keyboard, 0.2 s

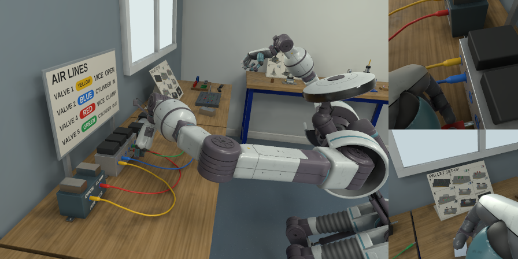R 326 326 1574, -46 79 -41, -68 -1 74, 8, tips 24 38 133, 26 78 135, 9 55 93. L -228 611 1067, -35 85 41, 3 -42 91, 1, tips 25 -41 133, 27 -68 135, 9 -57 78. Base. Camera 657, 2 41 91, 100 -5 0

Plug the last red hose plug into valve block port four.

L> a5 x1
